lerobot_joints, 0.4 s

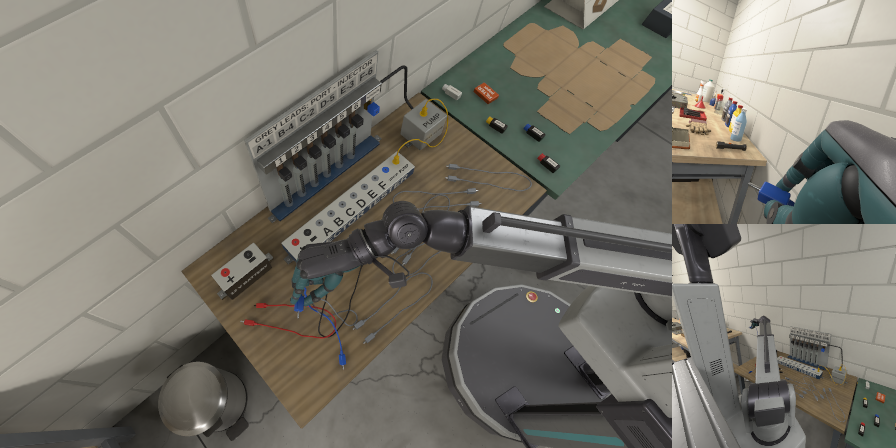R joints -55 101 154 42 -41 -19, 401 722 1222, -18 60 -78, 44 76 48, 0, tips 17 41 122, 16 64 122, 7 32 70, -8 29 64, -17 31 57. Torso joints 696. Base. Camera 199 753 1949, 38 -20 -90, -50 -87 -2
{"j1.pos": -55.4, "j2.pos": 101.3, "j3.pos": 154.4, "j4.pos": 41.6, "j5.pos": -41.1, "j6.pos": -18.5, "grip.pos": 0, "thumb_x.pos": 16.7, "thumb_y.pos": 40.8, "thumb_z.pos": 121.9, "index_x.pos": 15.5, "index_y.pos": 63.8, "index_z.pos": 122.4, "middle_x.pos": 6.7, "middle_y.pos": 32.3, "middle_z.pos": 70.4, "ring_x.pos": -7.6, "ring_y.pos": 29.0, "ring_z.pos": 64.4, "little_x.pos": -16.7, "little_y.pos": 31.1, "little_z.pos": 56.5, "t1.pos": 695.8, "forward.pos": 0.0, "left.pos": 0.0, "turn_left.pos": 0.0}

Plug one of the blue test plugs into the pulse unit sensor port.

{"j1.pos": -53.6, "j2.pos": 109.0, "j3.pos": 161.4, "j4.pos": 41.7, "j5.pos": -40.6, "j6.pos": -18.9, "grip.pos": 0, "thumb_x.pos": 18.3, "thumb_y.pos": 61.2, "thumb_z.pos": 112.3, "index_x.pos": 18.4, "index_y.pos": 44.8, "index_z.pos": 117.6, "middle_x.pos": 6.6, "middle_y.pos": 32.3, "middle_z.pos": 70.4, "ring_x.pos": -8.0, "ring_y.pos": 28.6, "ring_z.pos": 63.7, "little_x.pos": -16.4, "little_y.pos": 31.1, "little_z.pos": 57.3, "t1.pos": 695.8, "forward.pos": 0.0, "left.pos": 0.0, "turn_left.pos": 0.0}
